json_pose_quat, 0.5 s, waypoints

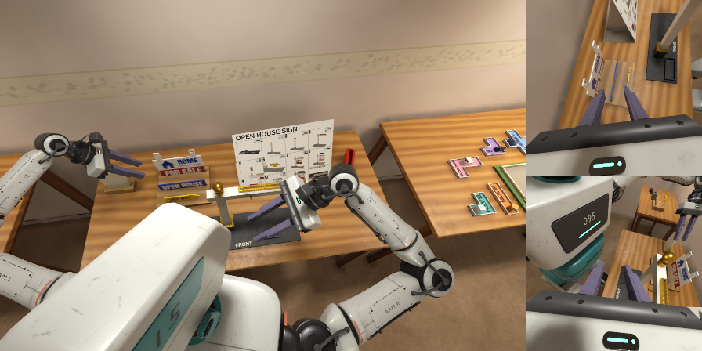R 283 -83 377, -33 70 -63, 90 43 1, 46. L 472 377 248, 29 -45 -84, -83 -55 1, 45. Base. Camera 82 -119 1008, 50 6 -87, 15 -99 2
{"right": {"position": [0.283, -0.083, 0.377], "rotation": [0.363, -0.480, -0.764, -0.232], "gripper": 0.046}, "left": {"position": [0.472, 0.377, 0.248], "rotation": [0.137, 0.846, -0.453, 0.245], "gripper": 0.045}, "base": [0.000, 0.000, 0.000]}

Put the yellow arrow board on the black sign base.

{"right": {"position": [0.282, -0.084, 0.378], "rotation": [0.363, -0.480, -0.764, -0.233]}, "left": {"position": [0.472, 0.375, 0.249], "rotation": [0.136, 0.846, -0.453, 0.244]}, "base": [0.010, 0.000, 0.038]}
